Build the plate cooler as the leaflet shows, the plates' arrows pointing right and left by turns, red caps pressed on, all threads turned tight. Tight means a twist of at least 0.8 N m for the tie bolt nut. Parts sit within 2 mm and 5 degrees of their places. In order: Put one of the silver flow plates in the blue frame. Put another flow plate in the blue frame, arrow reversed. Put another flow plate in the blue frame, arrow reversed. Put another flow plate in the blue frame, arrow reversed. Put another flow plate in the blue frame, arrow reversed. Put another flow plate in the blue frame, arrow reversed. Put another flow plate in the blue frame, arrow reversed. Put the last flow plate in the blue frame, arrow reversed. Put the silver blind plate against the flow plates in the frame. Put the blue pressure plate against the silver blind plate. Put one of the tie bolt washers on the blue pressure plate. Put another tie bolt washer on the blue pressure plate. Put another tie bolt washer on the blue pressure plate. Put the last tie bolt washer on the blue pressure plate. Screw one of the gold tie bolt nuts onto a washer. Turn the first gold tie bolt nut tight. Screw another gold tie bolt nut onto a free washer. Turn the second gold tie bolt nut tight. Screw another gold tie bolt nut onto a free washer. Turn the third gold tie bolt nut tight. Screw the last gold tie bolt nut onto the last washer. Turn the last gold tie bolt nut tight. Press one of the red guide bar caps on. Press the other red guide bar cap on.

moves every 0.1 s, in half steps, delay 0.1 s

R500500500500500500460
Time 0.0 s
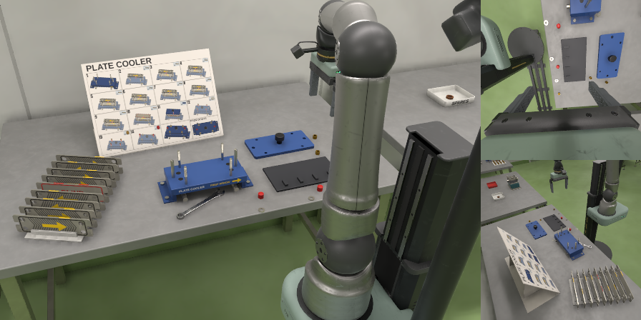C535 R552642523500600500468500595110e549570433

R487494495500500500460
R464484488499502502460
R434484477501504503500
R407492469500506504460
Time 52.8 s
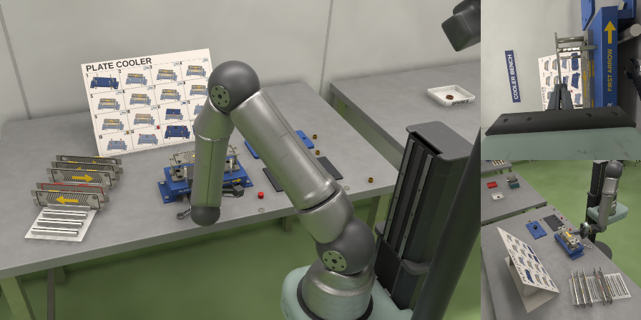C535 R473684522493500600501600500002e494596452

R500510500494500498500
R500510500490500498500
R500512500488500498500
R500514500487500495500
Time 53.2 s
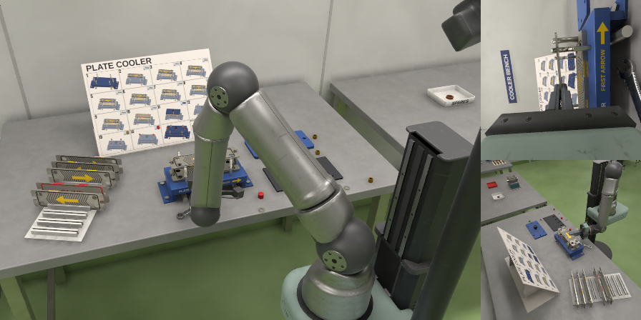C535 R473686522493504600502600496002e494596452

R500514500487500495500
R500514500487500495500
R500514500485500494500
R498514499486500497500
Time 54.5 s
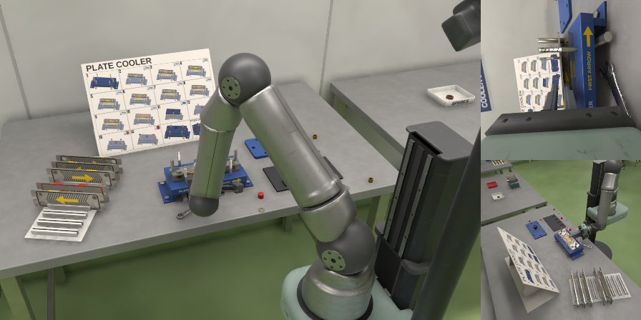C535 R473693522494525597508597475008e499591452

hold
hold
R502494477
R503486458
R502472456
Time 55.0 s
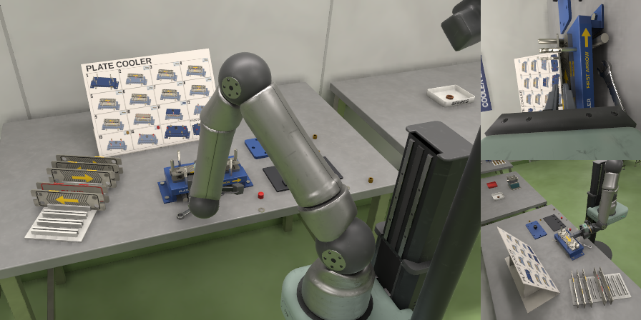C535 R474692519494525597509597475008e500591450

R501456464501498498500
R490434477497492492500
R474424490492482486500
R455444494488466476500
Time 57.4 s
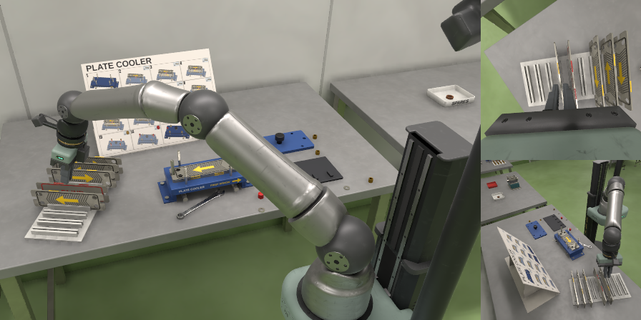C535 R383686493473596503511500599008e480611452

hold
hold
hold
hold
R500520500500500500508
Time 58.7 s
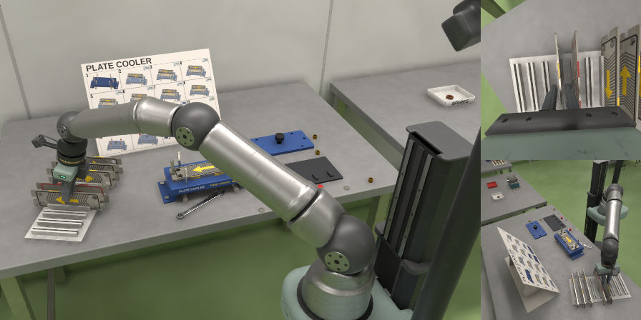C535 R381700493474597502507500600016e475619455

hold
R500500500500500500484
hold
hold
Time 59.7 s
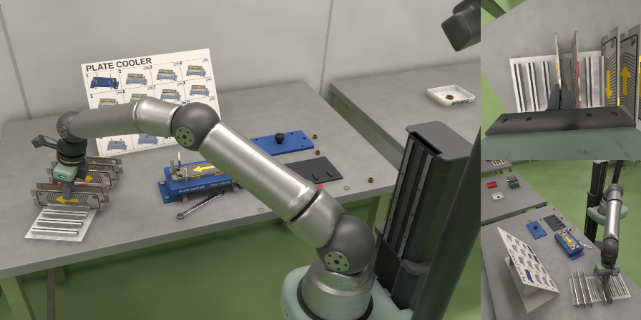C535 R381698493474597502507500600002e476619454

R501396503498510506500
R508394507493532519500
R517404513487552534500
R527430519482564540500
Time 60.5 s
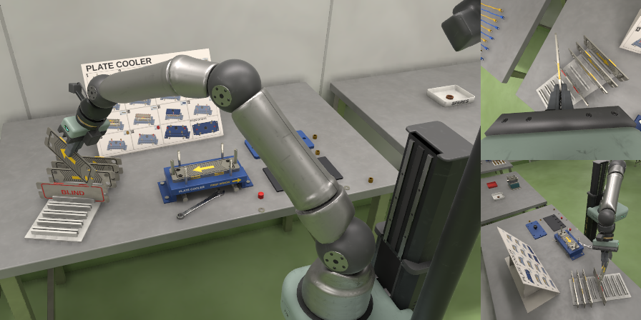C535 R389667499443581514560529574002e496591447

R562504539484572541500
R572508541486570542500
R580510542489570541500
R589512543493570540500
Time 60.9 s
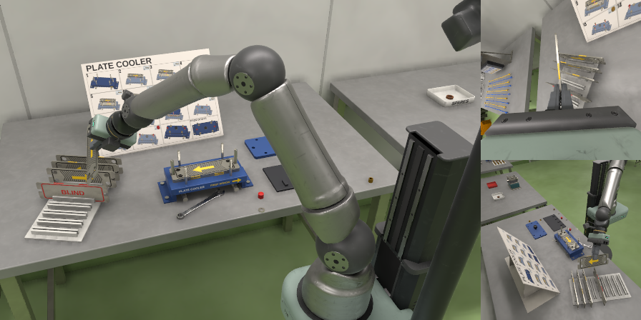C535 R403668508435564540576559529002e506583442

R595514543497568542500
R603514539501564541500
R609514535506562541500
R613512528510560540500
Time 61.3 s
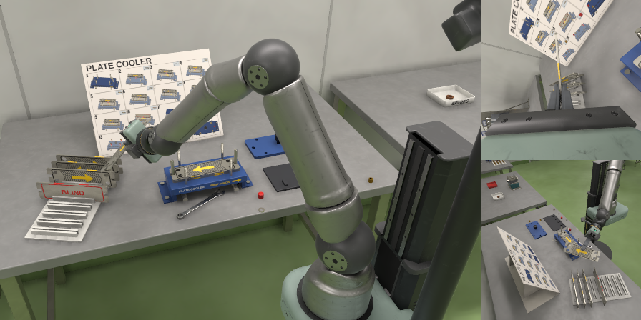C535 R425671517446547570557581490002e511580441

R619512524515558540500
R623512519522554538500
R625514514527550536500
R617518507530542533500
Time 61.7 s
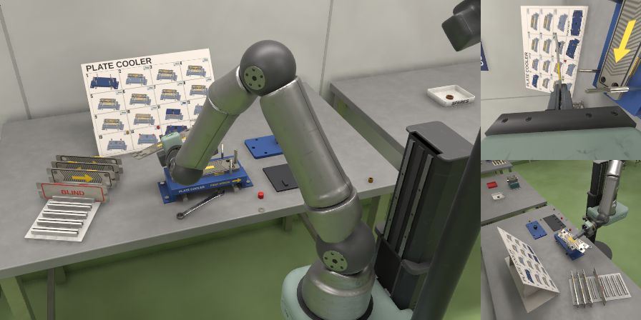C535 R451673522471524593523596482002e508582442

R599524499530534527500
R561532498521520517500
R524538499510508506500
R504526500
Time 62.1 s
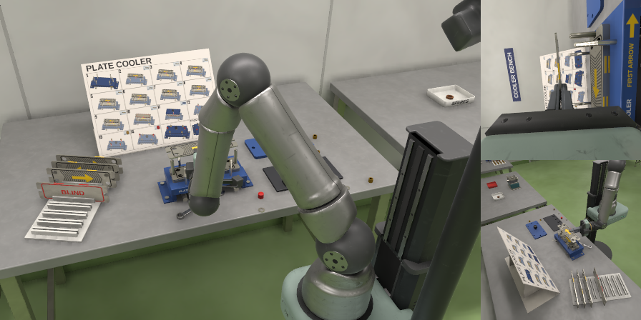C535 R473678522492501600500600499002e498591448

hold
hold
R497500501
hold
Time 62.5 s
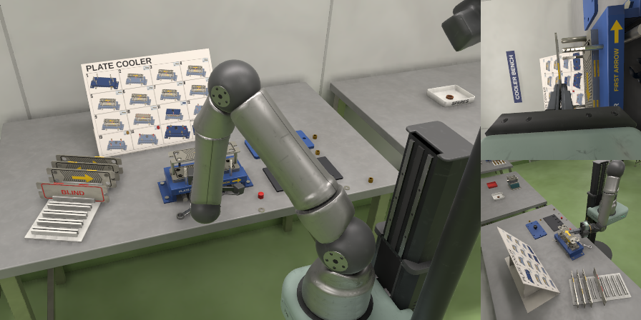C535 R474682522494500600500600500002e494594449

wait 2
R500502500
R501508498
R501510498
R500510500
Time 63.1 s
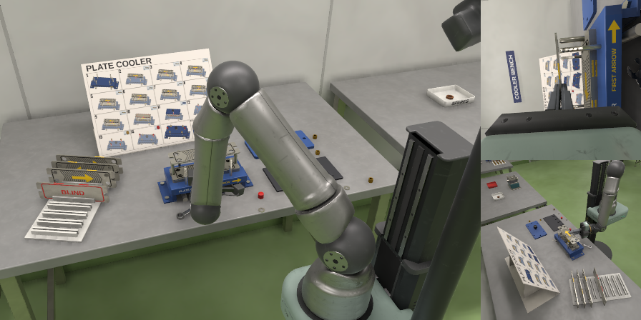C535 R474683522493500600500600500002e494595450

R500512500
R500512500498500499500
R500512500494500500500
R500512500490500498500
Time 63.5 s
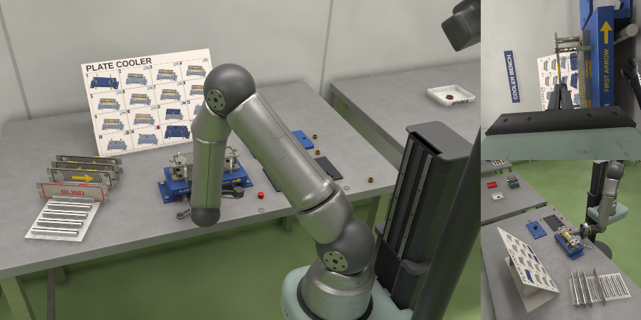C535 R474685522493501600500600499002e492596451

R500512500487500495500
R500514500485500494500
R500516500483500494500
R500516500483500494500
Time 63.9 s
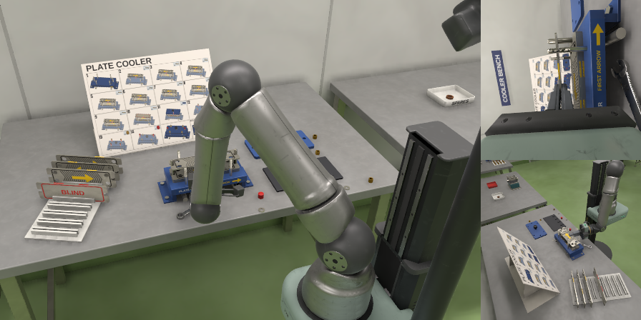C535 R474688522494512599504599488002e495594450

R500514500484500496500
R500514500484500496500
R500510500487500495500
hold
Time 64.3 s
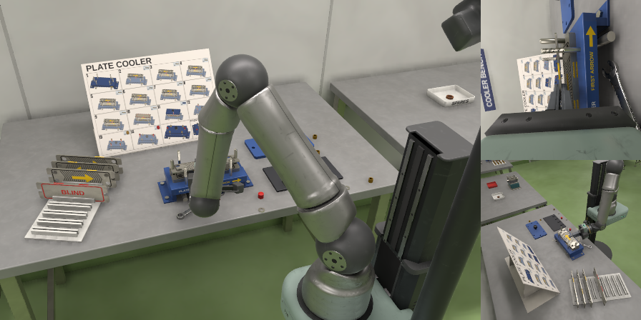C535 R473692522494524597507597477002e498591450

hold
hold
R500500500500500500510
R500500500500500500507
hold
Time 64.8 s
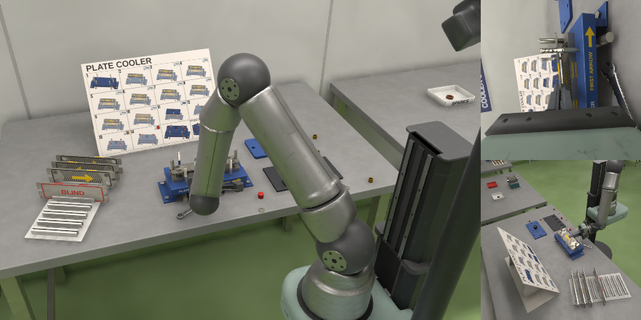C535 R473692522494526597508596475004e499591450

hold
hold
hold
R502494477e506494496
R504486456
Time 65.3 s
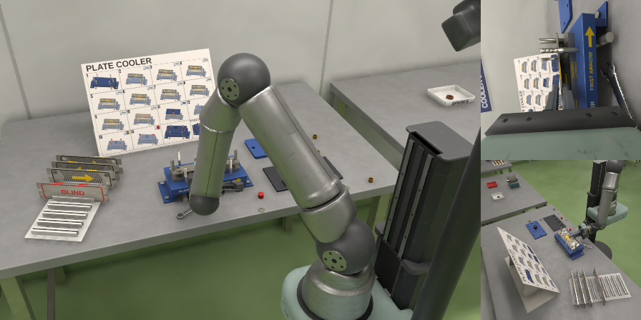C535 R474692522494526597508596475008e499591450

R503468454
R497452464500498500500
R480434484493492491500
R455426500486482482500
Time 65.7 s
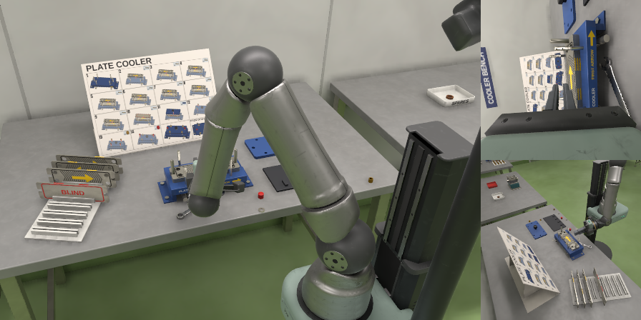C535 R473684513493526596510596474008e504585444

R426446508479466471500
R405476508477452459500
R396492509480444456500
R396498507486438458500
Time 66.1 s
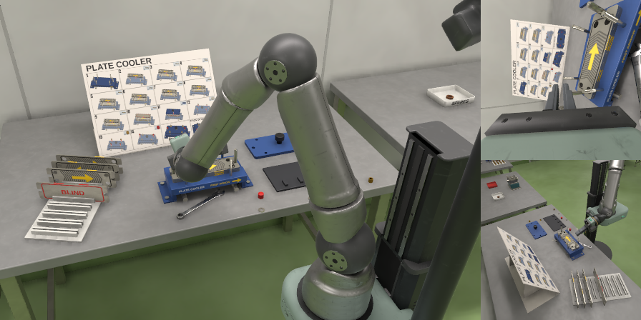C535 R456674514476545586541585468008e517576436

R399500506492434459500
R402504505497430458500
R404506506502428460500
R404508504506426462500
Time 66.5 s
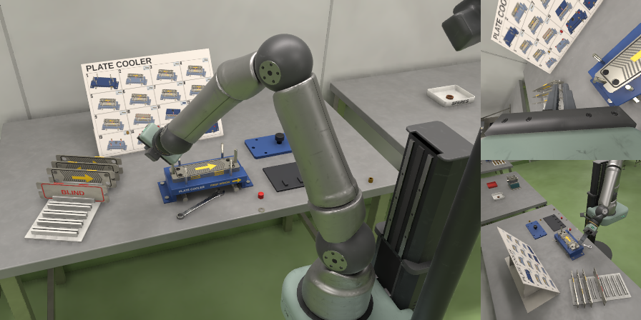C535 R433674516454560565576565495008e516577438

R407510503510424463500
R407512503514424465500
R412514507517424466500e451542539
R413516503519420469500e452550548
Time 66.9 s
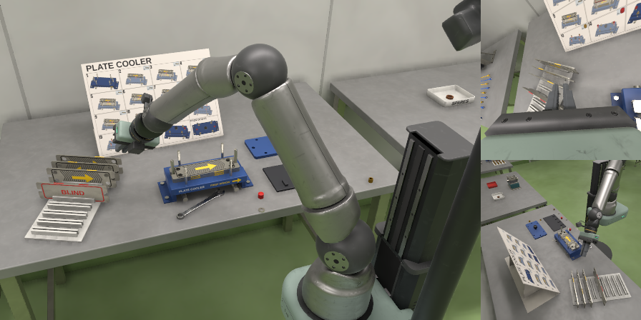C535 R413676517442570540580539546008e506584443

R417518505520420469500e449558553
R417520505522420470500e446570556
R419526505522422472500e442582555
R427532506518428475500
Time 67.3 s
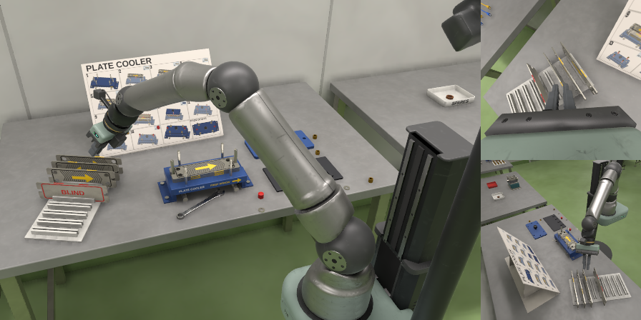C535 R394680518443580516543512590008e494597454

R445534503513444482500
R465532502509464488500
R480518501506482496500
hold
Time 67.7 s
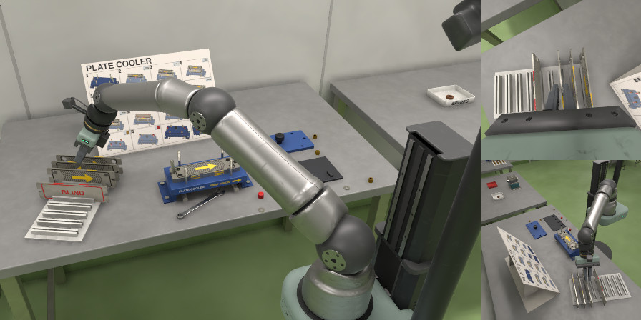C535 R384687519450587504508500600008e483615463

hold
hold
hold
R500520500500500500508
R500540500
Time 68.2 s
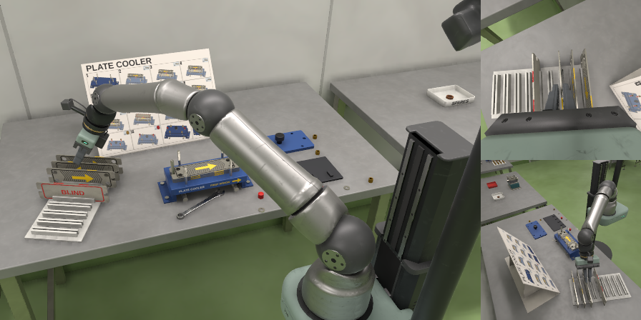C535 R383687519450587504507499600008e483616463

R500550500
R502542501
R502534501
R500524500
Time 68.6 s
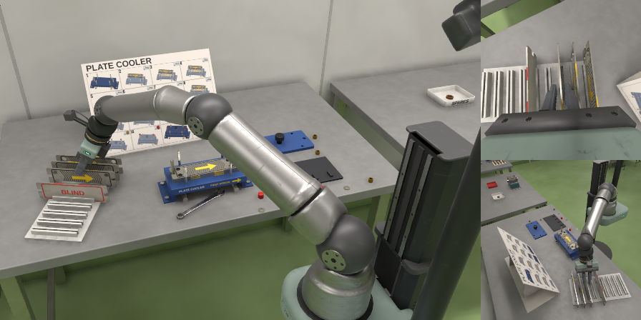C535 R383697519450587504506499600016e482619465

R500512500
R500502500
hold
hold
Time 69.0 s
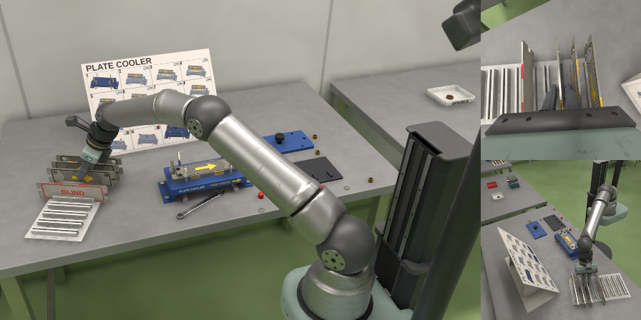C535 R383700519450587504507500600016e481620465

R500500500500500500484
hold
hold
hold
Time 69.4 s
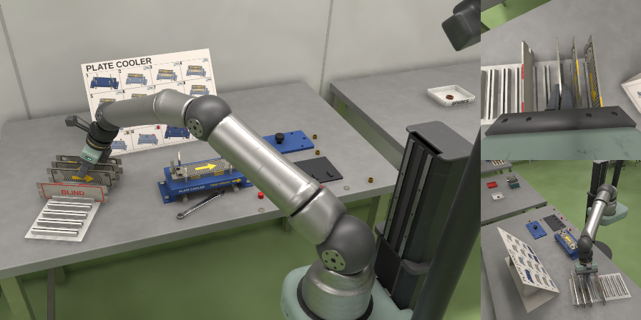C535 R383700519450587504507500600003e481620465

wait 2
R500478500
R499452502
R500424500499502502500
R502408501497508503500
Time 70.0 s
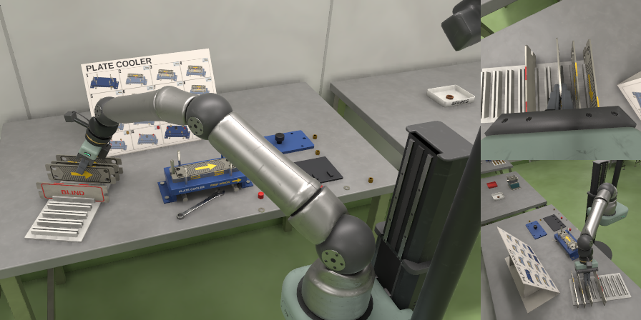C535 R383695519450587504507500600003e482619465

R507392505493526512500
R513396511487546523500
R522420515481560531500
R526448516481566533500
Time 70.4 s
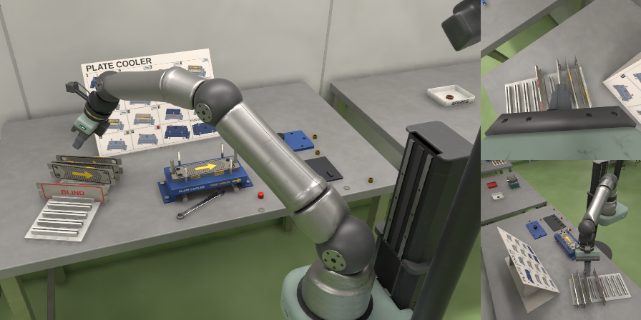C535 R385673520443582510526507596000e488607460

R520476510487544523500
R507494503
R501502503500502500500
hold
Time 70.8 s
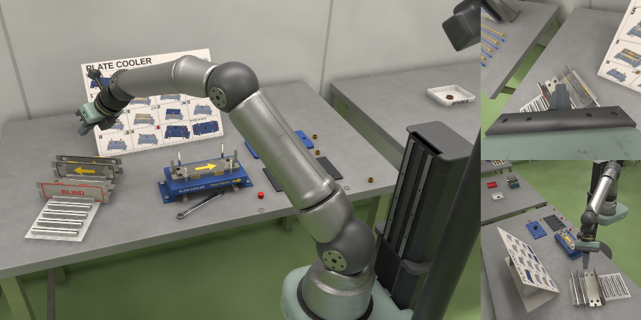C535 R389666522435573522553522582000e494597455

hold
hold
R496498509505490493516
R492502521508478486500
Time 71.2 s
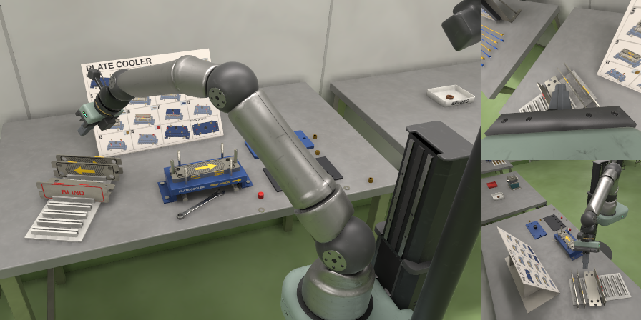C535 R389666522435573522553522582000e494597454

R488530538510462478500
R485558546514450473500
R485578546514450475500
R488580538510456480500
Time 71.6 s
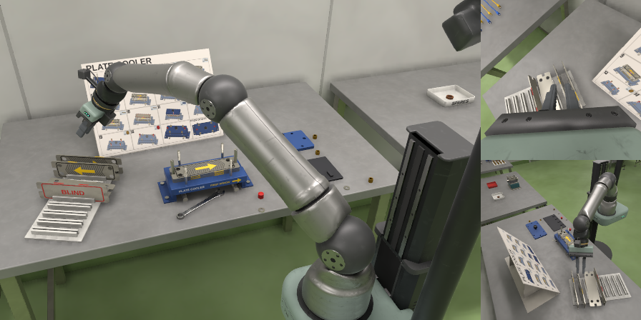C535 R386672530443581512531508595016e488611464

R492566527507470488500
R496546516504484495500
R499520504503492499500
hold
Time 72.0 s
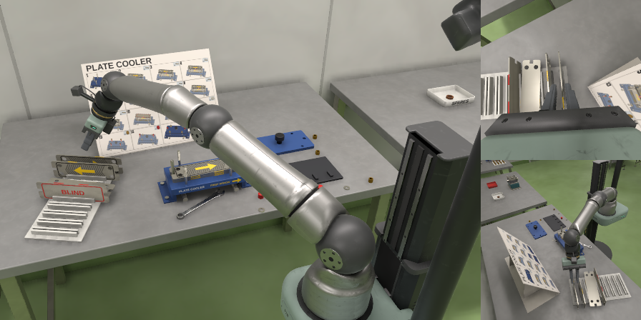C535 R385687536450586503507500600016e482632474

hold
hold
hold
R498520499
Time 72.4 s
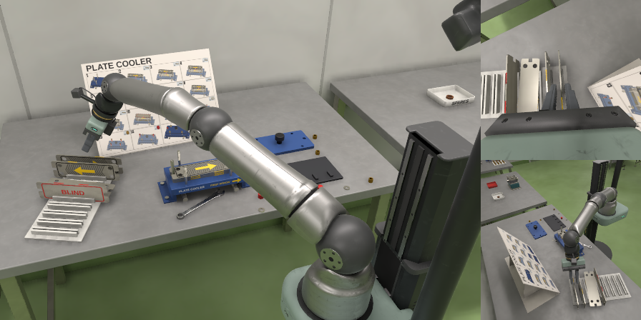C535 R385688536450587503506500600016e482633474

R498540499500502500500
R498548499
R500542500
R500534500
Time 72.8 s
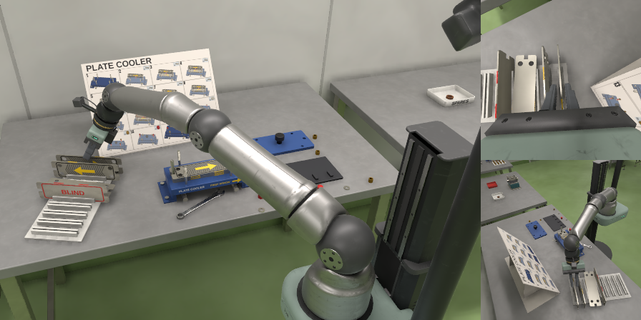C535 R384696536450587504507500600016e481634474

R500522500
R500510500
hold
hold
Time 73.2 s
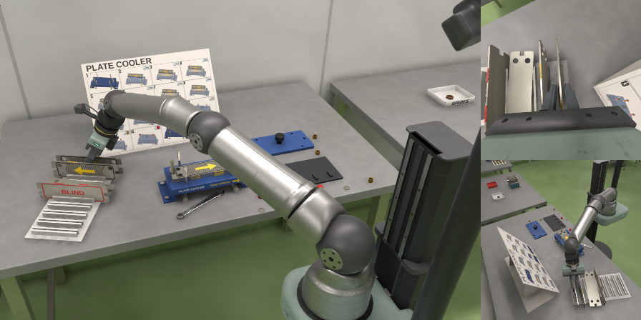C535 R384700536450587504507500600016e481635475

hold
R500500500500500500484
hold
hold
hold
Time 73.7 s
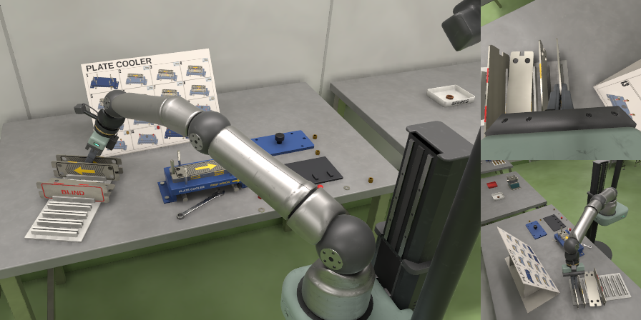C535 R384700536450587504507500600003e481635475

hold
hold
R500476500
R500448500
R501416498497506503500
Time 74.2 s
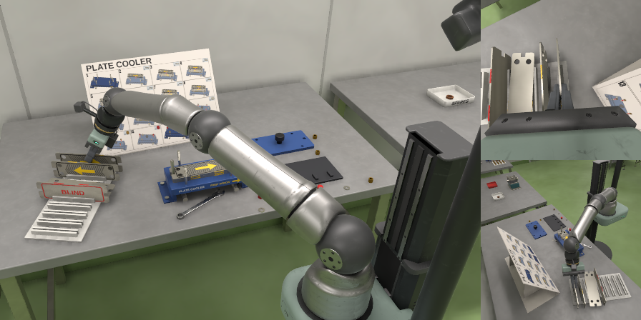C535 R384696536450587504507500600003e481635475

R501400496495516507500
R503404493489538517500
R508422486481558527500
R518446487475570531500
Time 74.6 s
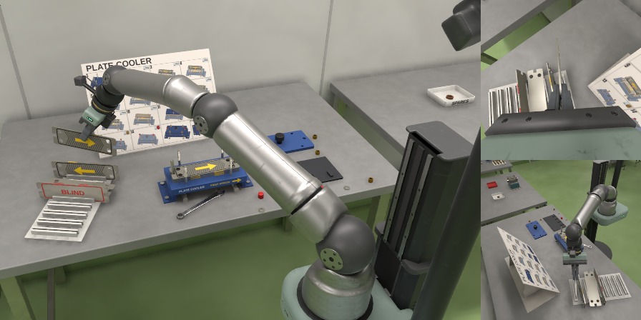C535 R385676535443582509528508596003e484622471

R528466489474576533500
R537484493476578536500
R546494496477578536500
R558500501478576534500
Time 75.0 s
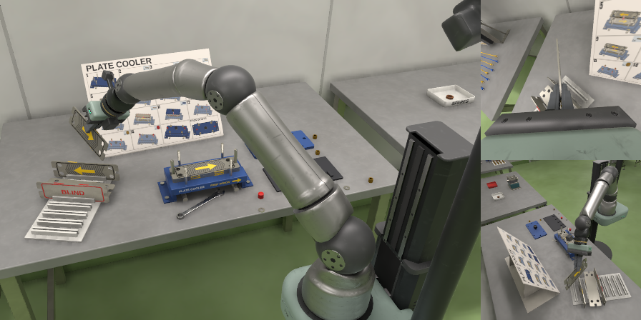C535 R391670532434568532569538562003e493601459

R566504502483574534500
R574506503486574535500
R583508502490574537500
R590508500495572536500
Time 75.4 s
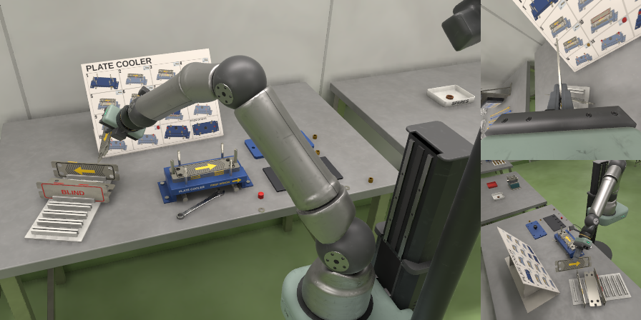C535 R407670533443557560576564512003e497591447

R596508501499568536500e518482481
R602510496505566536500e513488488
R609510495510566536500
R610506487517562534500
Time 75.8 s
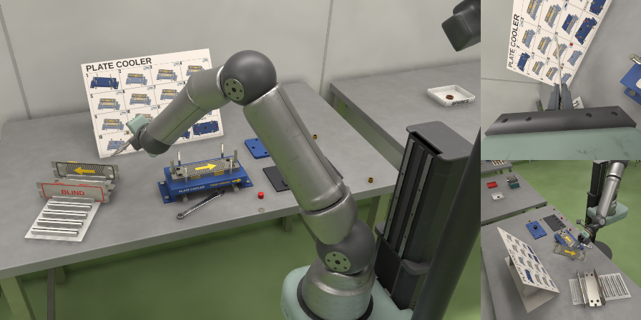C535 R429672532467543584551583478003e501586442

R615504484523558535500
R619506479528554534500
R619508475533552532500
R610514471537544527500
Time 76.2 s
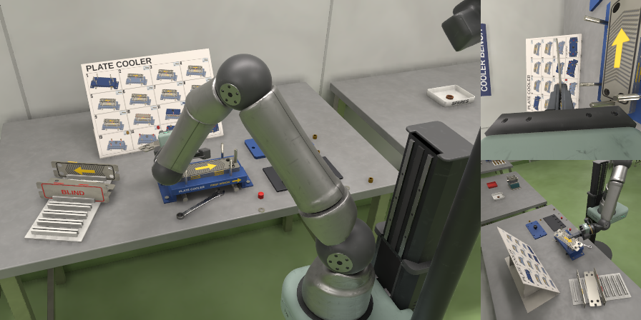C535 R456673528498521598516596479003e499587438

R595524470537536521500
R564534479525524514500
R524542492510510506500
R504530500
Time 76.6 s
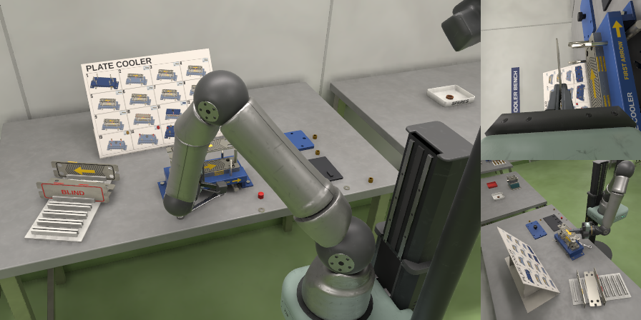C535 R473679522519501598500600499003e489594438

hold
R498502499
hold
hold
hold
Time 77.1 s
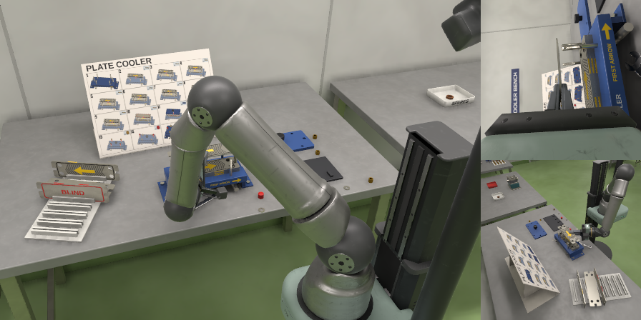C535 R473682522520501598500600499003e486598439

hold
R500502500
R502506501
R502510501
R502510501
R500510500
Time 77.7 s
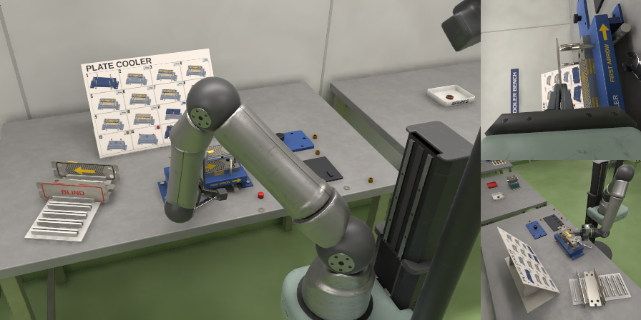C535 R474683522519501598500600499003e485599440

R500510500
R500510500498500499500
R500510500494500498500
R500512500489500496500
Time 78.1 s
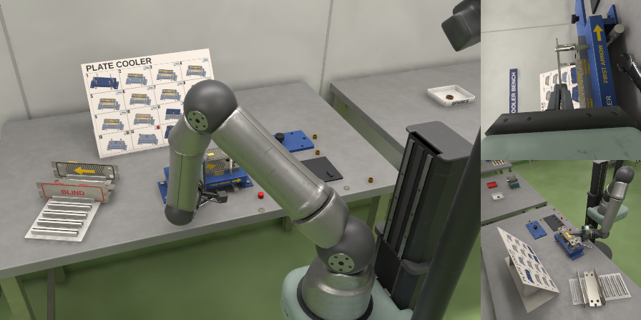C535 R474685522519501598500600499003e484600440

R500514500485500494500
R500514500483500494500
R500514500482500495500
R500514500482500495500
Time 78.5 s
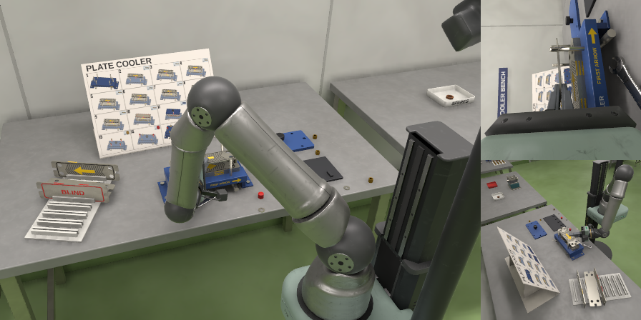C535 R474688522520511597504599488003e486598441

R500514500483500494500
R500510500485500494500
R500504500
Re506496507
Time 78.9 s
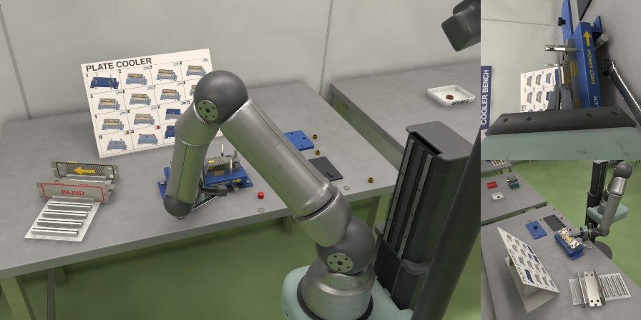C535 R474691522520522595508597476003e489595441

hold
hold
R500500500500500500510
R500500500500500500507
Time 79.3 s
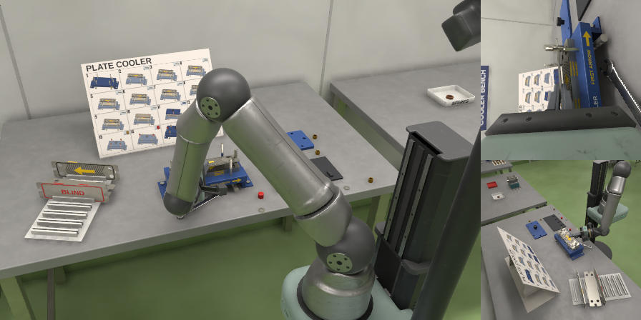C535 R474691522520523595508597475003e490595442

hold
hold
hold
hold
R496494477
